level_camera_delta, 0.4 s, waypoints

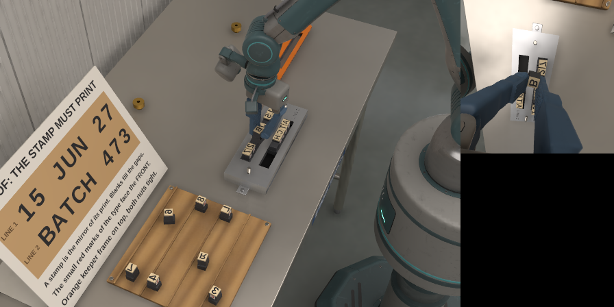R 63 1029 969, -2 100 -1, -83 -1 55, 17. Base. Camera 1129, 0 76 66, 100 0 0

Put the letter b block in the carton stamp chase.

R558502590502484499495 B500500500
